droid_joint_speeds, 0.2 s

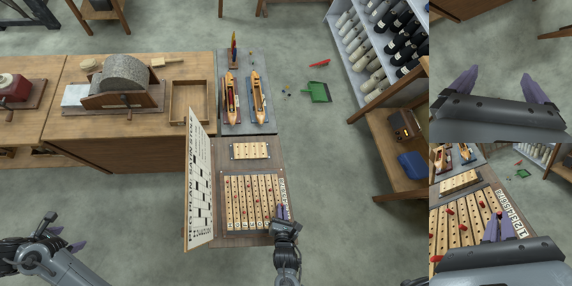R joints -43 23 -37 103 61 -9 -153, 207 -292 45, 75 -37 -55, -44 -90 0, 10. L joints -5 -5 46 110 30 -103 66, 267 504 124, 10 -5 -99, -63 -78 -3, 94. Torso joints 592. Base. Head -12 68. Camera 216 -12 888, 37 -8 -93, -21 -98 0

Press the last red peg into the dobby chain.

[0.05, -0.04, 0.00, -0.12, -0.03, 0.02, 0.05, 1.00, 0.00, 0.00, 0.00, 0.00, 0.00, 0.00, 0.00, 0.00, 0.000, 0.000, 0.000, 0.00, 0.00, 0.00]
